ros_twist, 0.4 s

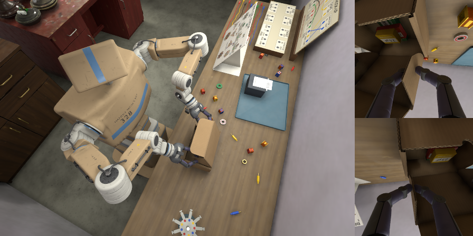R 496 -98 931, 78 22 -58, -14 97 18, 0, tips 0 -10 145, 0 5 145. L 499 87 936, 78 -26 -57, 19 96 -18, 0, tips 0 10 145, 0 -5 145. Base. Camera 513 -301 1785, -20 39 -90, 91 41 -3

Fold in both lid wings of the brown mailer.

right_twist: {linear: {x: -0.023, y: -0.001, z: -0.054}, angular: {x: 0.14, y: -0.16, z: 0.17}}
right_gripper: {position: 0.001}
right_thumb: {thumb_x: 0.000, thumb_y: 0.000, thumb_z: 0.000}
right_index: {index_x: 0.000, index_y: 0.000, index_z: 0.000}
left_twist: {linear: {x: -0.021, y: 0.001, z: -0.053}, angular: {x: -0.13, y: -0.15, z: -0.15}}
left_gripper: {position: 0.000}
left_thumb: {thumb_x: 0.000, thumb_y: 0.003, thumb_z: 0.001}
left_index: {index_x: 0.000, index_y: 0.006, index_z: -0.004}
cmd_vel: {linear: {x: 0.000, y: 0.000}, angular: {z: 0.000}}
